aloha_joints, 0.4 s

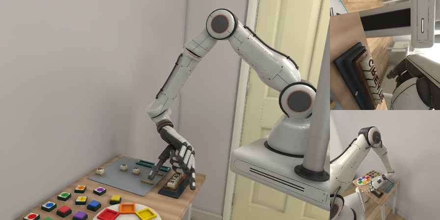R joints -22 44 108 -117 -93 -12, 339 292 848, -28 65 -71, -92 -39 0, 92, tips 22 -10 176, 22 146 177, 9 62 105, -14 57 93, -30 56 85. Torso joints 577. Base. Camera -256 968 1326, 67 -70 -24, -71 -70 6
[-0.385, 0.776, 1.877, -2.048, -1.623, -0.216, 0.68, 0.022, -0.010, 0.176, 0.022, 0.146, 0.177, 0.009, 0.062, 0.105, -0.014, 0.057, 0.093, -0.030, 0.056, 0.085, 0.577, 0.000, 0.000, 0.000]

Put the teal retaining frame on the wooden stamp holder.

[-0.379, 0.722, 1.903, -2.035, -1.642, -0.180, 0.46, 0.022, 0.012, 0.177, 0.022, 0.126, 0.178, 0.009, 0.062, 0.105, -0.014, 0.057, 0.093, -0.030, 0.055, 0.084, 0.578, 0.000, 0.000, 0.000]
